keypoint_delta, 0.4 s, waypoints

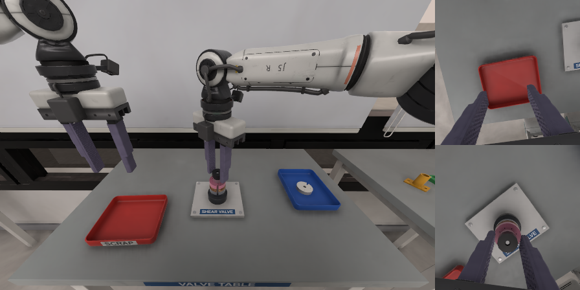R 0 275 310, 1 100 0, 69 -1 -72, 41. L -236 210 261, 0 100 0, 100 0 -1, 65. Base. Camera 384, 0 51 86, 100 0 0

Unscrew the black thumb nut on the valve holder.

R501500500547499518449499485 L500500500500500500500500500 B500500501
